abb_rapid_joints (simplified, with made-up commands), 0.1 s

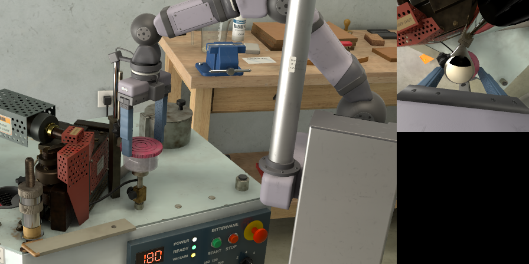R joints -99 33 81 0 66 31, -14 475 178, -1 -1 -100, 92 -38 0, 98. Torso joints 879. Camera -1331 9 850, 88 23 -41, 28 -96 7
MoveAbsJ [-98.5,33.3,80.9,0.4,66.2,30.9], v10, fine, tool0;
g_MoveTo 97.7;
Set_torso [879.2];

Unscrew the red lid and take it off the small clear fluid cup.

MoveAbsJ [-98.3,33.2,81.1,0.3,66.2,19.3], v20, fine, tool0;
g_MoveTo 83.4;
